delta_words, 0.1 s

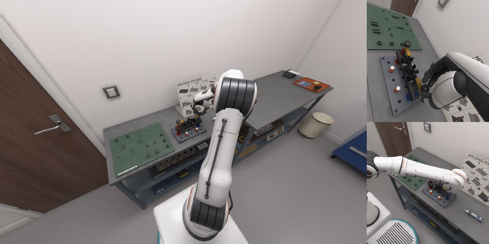R 121 586 693, 1 100 1, -94 0 35, 26, tips 22 43 177, 34 90 178, 9 90 178, -14 57 94, -30 55 84. Base. Head -28 45. Camera 745, 0 70 71, 100 0 0

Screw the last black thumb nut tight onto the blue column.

R down 2 tipnear 1 ccw 15 close 8t499503500i500495500m500495500r500500500l500500500 B500500500 E500500
